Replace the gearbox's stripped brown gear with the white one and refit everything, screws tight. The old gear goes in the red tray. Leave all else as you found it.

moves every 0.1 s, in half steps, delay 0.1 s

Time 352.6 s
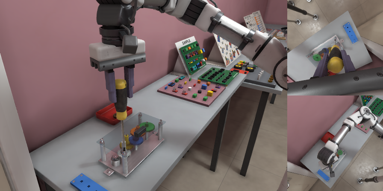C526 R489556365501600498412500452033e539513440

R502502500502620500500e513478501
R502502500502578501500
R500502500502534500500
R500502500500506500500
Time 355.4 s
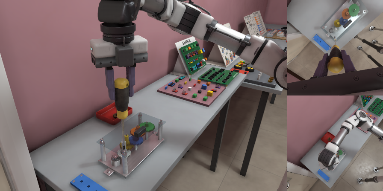C526 R489554364499600502587500549033e534521439

R502500501500374498500e503498505
R502500501500374498500e503500505
R500498502500400500500
R500500500500446500500
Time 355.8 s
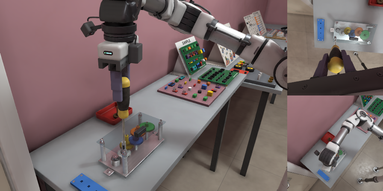C526 R489554364498600501520500598033e535520439

R500500500500484500500
hold
hold
R500502500
R498506500
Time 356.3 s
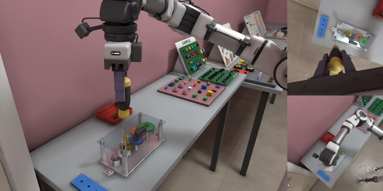C526 R489554364498600500506500600033e535522440

R498510500
R500512500500508500500
R500508500500548500500
R500504500500592502500
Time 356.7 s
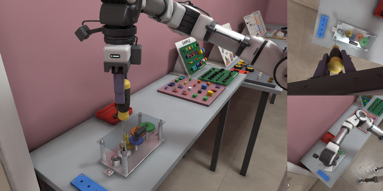C526 R489556364498600500508500600033e534522440

R498502500500620502500
R498502499502628501500
R498502499502628501500
R498502500502628501500
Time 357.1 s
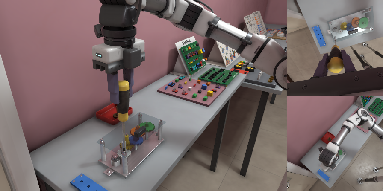C526 R489556364499600501564500577033e536517439

R498502500500626502500e510476498
R498502500500628502500e504490499
R498502500502628501500
R498502500502628501500e498504499
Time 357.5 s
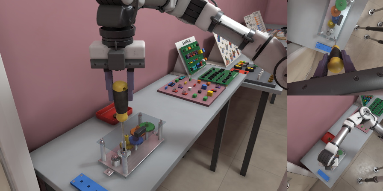C526 R489556364501600502599500489033e538512438

R499502502502626501500
R499502502502626501500e497512503
R499502502500628502500
R500502502502628501500e499506504
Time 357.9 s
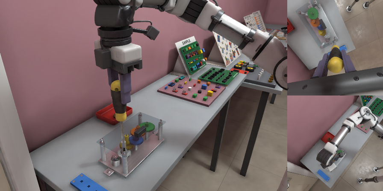C526 R489556364502600501555499416033e538512438

R500502502502628501500e503498505
R500502502502626501500e498510507
R500504502502626500500e501504506
R500504502502628500500e498512507
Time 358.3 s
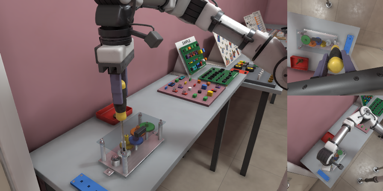C526 R489556364502600499481500402033e538512439

R500504502502628500500e503500505
R500502502502628500500e501504506
R502502501502626500500e507492504
R502502500502618501500
